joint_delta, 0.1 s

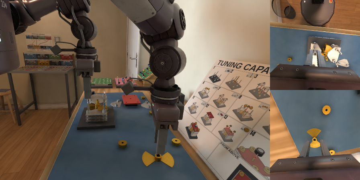R joints 108 40 -126 85 -67 16 -28, 543 -270 909, 0 0 -100, 30 96 0, 32. L joints 118 4 -109 107 -65 22 8, 370 -48 983, -1 0 -100, 10 99 0, 13. Torso joints 731. Base. Camera 380 -562 1148, 29 91 -29, 96 -29 4

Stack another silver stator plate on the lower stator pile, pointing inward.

L493498495498503493502496 B500500500
